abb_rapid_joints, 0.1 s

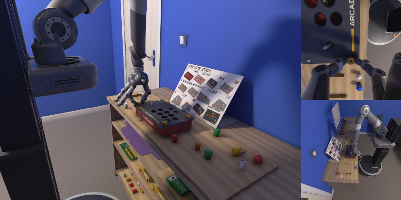R joints -2 44 23 124 -55 24 -112, 448 165 95, 0 0 -100, -99 14 0, 20, tips 0 -23 176, 30 123 159, 0 20 178, -30 124 157. Torso joints 871. Base. Camera -5 -688 477, 49 79 -36, 85 -53 1
MoveAbsJ [-2.5,44.0,22.6,124.2,-54.7,24.2,-112.5], vmax, fine, tool0;
g_MoveTo 20.0;
Set_thumb [0.0,-23.0,176.0];
Set_index [30.3,122.9,158.6];
Set_middle [0.0,20.3,178.3];
Set_ring [-30.3,124.4,157.0];
Set_torso [871.0];
Set_base [0.0,0.0,0.0];

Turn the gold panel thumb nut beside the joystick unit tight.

MoveAbsJ [-4.8,43.5,20.0,124.2,-50.3,22.7,-100.9], vmax, fine, tool0;
g_MoveTo 1.9;
Set_thumb [0.0,1.0,165.0];
Set_index [30.3,116.9,163.7];
Set_middle [0.0,-12.7,161.3];
Set_ring [-30.3,117.4,163.0];
